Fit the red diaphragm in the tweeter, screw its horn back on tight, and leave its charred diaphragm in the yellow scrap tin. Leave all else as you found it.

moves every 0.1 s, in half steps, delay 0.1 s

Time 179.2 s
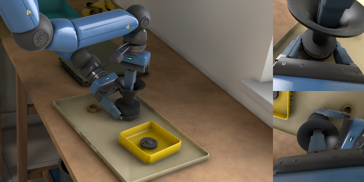C528 R513662549500600500403500525000e450602500 L515680549570545445438500421081e413601577

R500500500500392500500
R500500500500392500500
R502500500500392500500
R502500500500392500500
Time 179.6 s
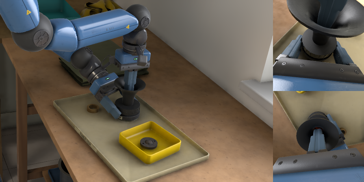C528 R513662549500600500416500446000e450602500 L515680549570545445438500421081e413601577

R500500500500392500500
R500500498500394500500
R500500498500402500500
R500502500500412500500
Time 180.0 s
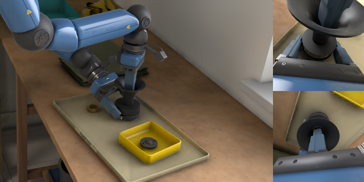C528 R513662549500600500482500402000e450602500 L515680549570545445438500421081e413601577

R500506500500434500500
R500508500500454500500
R500510500500468500500
R500508500500480500500
